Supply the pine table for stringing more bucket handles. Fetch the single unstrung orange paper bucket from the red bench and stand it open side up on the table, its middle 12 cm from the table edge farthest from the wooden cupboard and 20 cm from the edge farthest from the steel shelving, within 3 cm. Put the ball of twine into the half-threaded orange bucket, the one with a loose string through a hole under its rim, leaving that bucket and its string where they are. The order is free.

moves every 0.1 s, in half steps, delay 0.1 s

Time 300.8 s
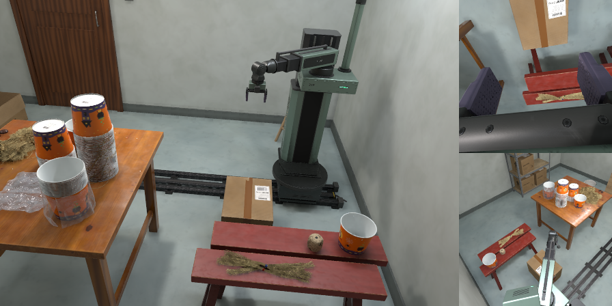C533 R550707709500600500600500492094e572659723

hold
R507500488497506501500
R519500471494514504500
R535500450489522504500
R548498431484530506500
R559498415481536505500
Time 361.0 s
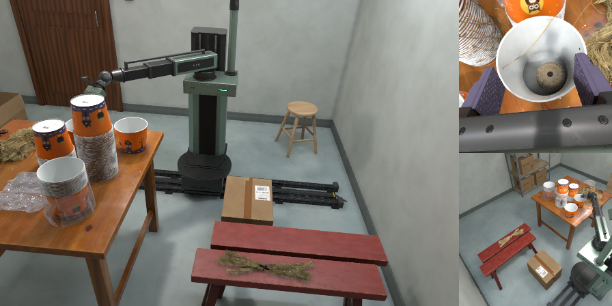C533 R320706663466555423409500540085e357679715

hold
hold
hold
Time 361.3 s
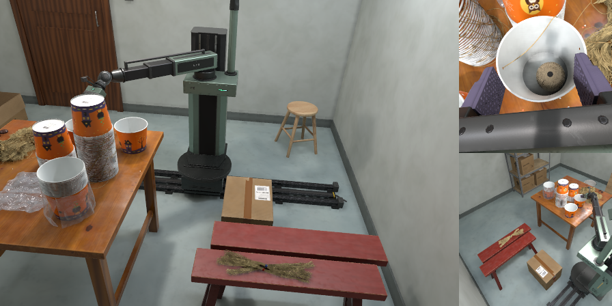C533 R320706663466555423409500540085e357679715

done
